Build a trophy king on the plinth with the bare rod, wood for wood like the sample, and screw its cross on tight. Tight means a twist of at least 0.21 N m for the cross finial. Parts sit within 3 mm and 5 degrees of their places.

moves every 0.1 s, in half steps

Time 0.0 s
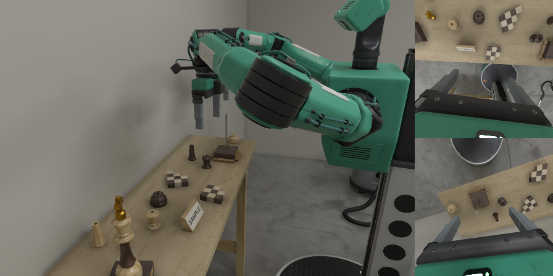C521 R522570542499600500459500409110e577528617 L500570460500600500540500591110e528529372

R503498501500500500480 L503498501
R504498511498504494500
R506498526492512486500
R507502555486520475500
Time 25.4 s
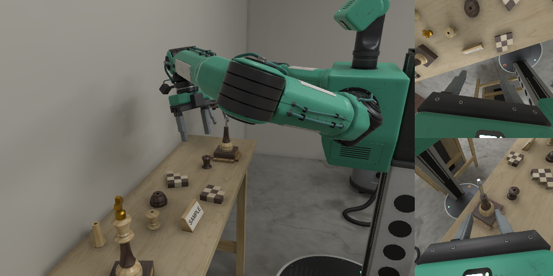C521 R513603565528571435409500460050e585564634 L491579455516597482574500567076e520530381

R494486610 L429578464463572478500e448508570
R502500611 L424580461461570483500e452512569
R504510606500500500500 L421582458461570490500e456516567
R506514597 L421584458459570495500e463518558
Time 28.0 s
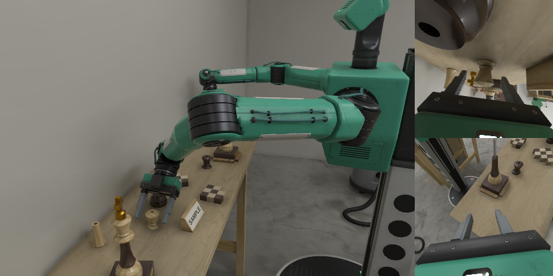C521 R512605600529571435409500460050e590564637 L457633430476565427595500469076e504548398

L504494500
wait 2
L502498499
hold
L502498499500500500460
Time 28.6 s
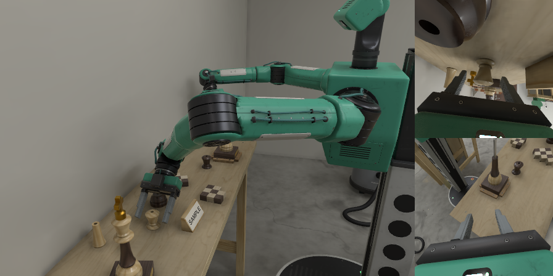C521 R512605600529571435409500460050e590564637 L457632430476565427595500469076e504548398

L502498499500500500460
L502498499500500500460
L502498499500500500460
L502498499500500500490
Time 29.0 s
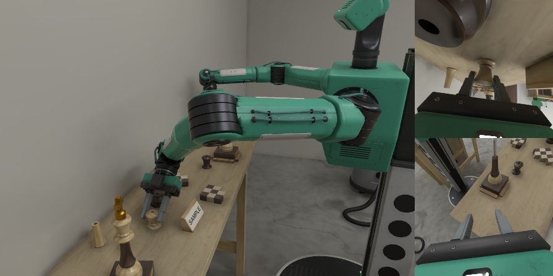C521 R512605600528571435409500460050e590564637 L457632430476565427595500469040e504548398

L502498499500500500490
L502490499500500500490
L502476499
L504448505501510502500
L508416514500526500500
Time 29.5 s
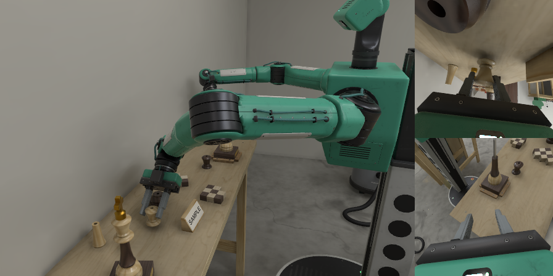C521 R512605600529571435409500460050e590564637 L457627430474565428594500467040e506546396

L516394530500542500500e529448469
L528386547498552501500e531444470
L538388562498558501500e532448472
L544394573500560500500e530452479
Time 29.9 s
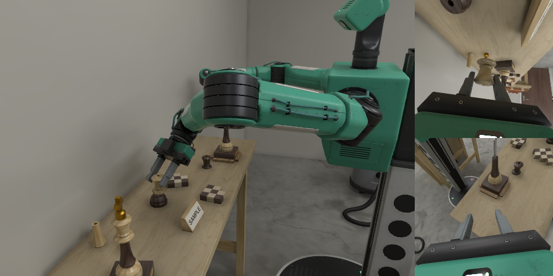C521 R512605600528571435409500460050e590564637 L462604440450564442576501435040e513535388

L550404581500562500500
L555412588500562500500
L562420596500564500500
L567428602500568500500e518464501
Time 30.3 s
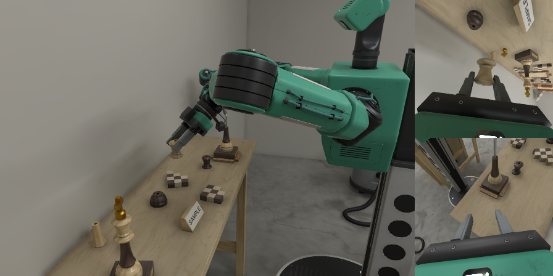C521 R512605600529571435409500460050e590564637 L473585459429564471539501408040e518526385

L569438608500570500500e515464505
L573448613499572498500e508470510
L577458618501572497500e501478514
L579470621502574499500e496482521
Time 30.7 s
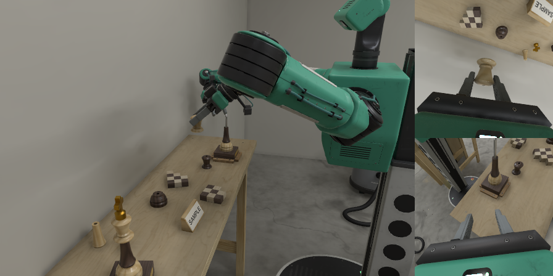C521 R512605600529571435409500460050e590564637 L486575479423564504494499400040e521519387

L580482625502576499500e490486528
L583492626502578499500e484492535
L581502627501578497500e476500542
L581512627501578497500e467506552
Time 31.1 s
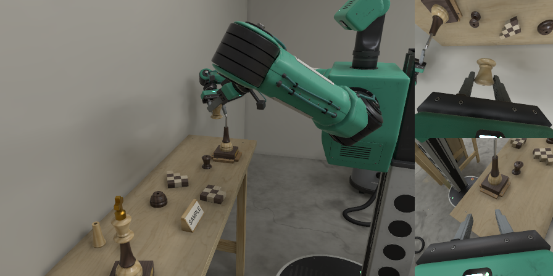C521 R512605600528571435409500460050e590564637 L505571509440564548437499422040e518516394

L577520627501578497500e462512561
L570526625502578499500e460516568
L551524607504568499500e466516561
L530518576504550499500
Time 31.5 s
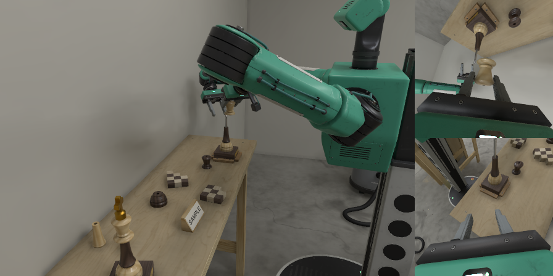C521 R512605600529571435409500460050e590564637 L519576534473564572406499466040e511518408

L513510544504530499500
L505504517502514499500
hold
hold
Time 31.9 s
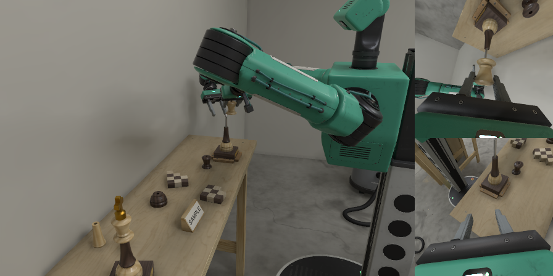C521 R512605600528571435409500460050e590564637 L521578540484564575402499480040e509519411

hold
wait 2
L502502499
hold
hold
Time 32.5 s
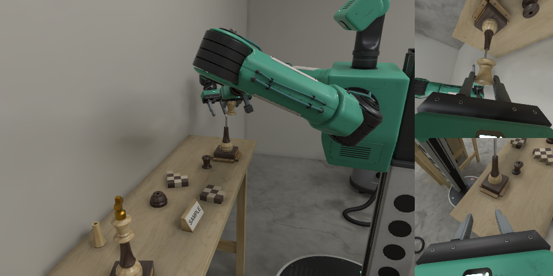C521 R512605600528571435409500460050e590564637 L520578540484564575402499480040e509519411

hold
L497502520
L493504542499500498500
L491506553
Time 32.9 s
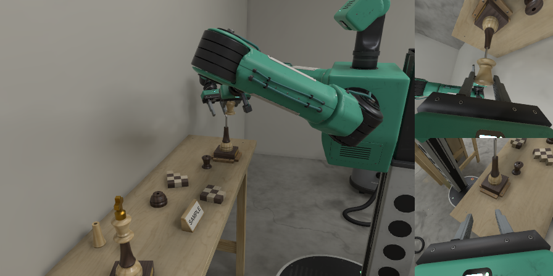C521 R512605600528571435409500460050e590564637 L519579544484564575402500480040e508519416

L492504551
L493504546
L491504542
L494506528
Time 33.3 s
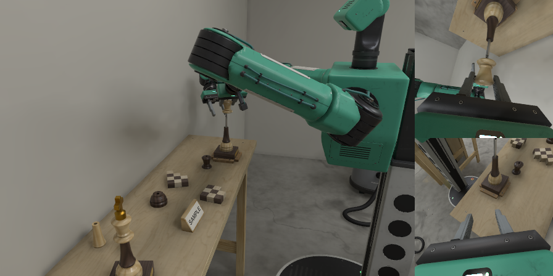C521 R512605600528571435409500460050e590564637 L517580555484564575402500480040e505519427

L499510513
L501508504
L503506501
L502506499
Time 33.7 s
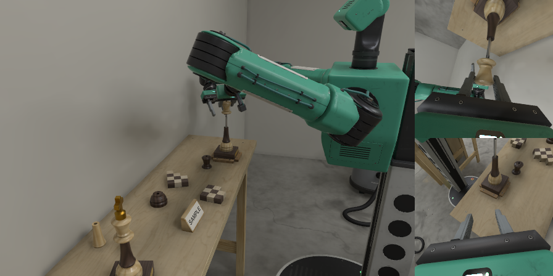C521 R512605600528571435409500460050e590564637 L517582558484564575402500480040e504520430

L502506499
L502508499
L502512499
L502510499
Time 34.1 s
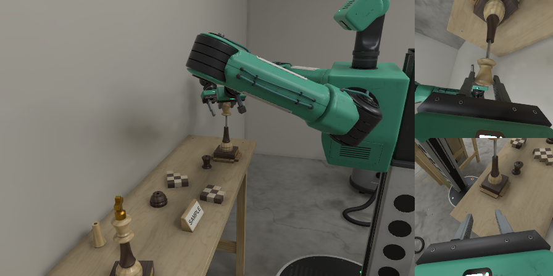C521 R512605600528571435409500460050e590564637 L517584558484564575402500479040e504522430

hold
hold
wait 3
L503496497
hold
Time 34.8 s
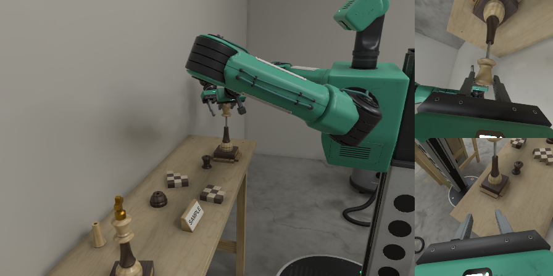C521 R512605600528571435409500460050e590564637 L517585558484564575402500479040e503522430

hold
hold
L504506499503500501500
L504516499
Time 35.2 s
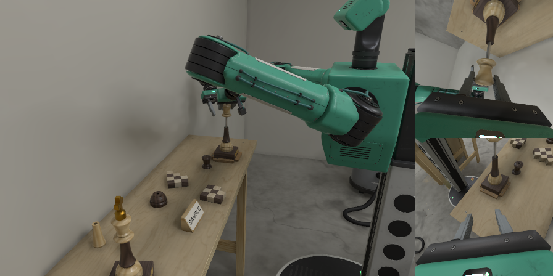C521 R512605600528571435409500460050e590564637 L517586558484563576402500479040e503523430

L502532499
L502544499
L502544499
L503536497
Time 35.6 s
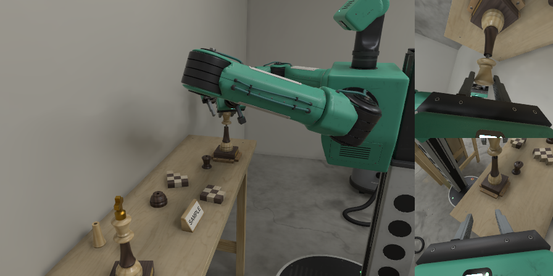C521 R512605600528571435409500460050e590564637 L517594558484563576402500479040e500530431

L503526497
L504518499
L502510499
hold
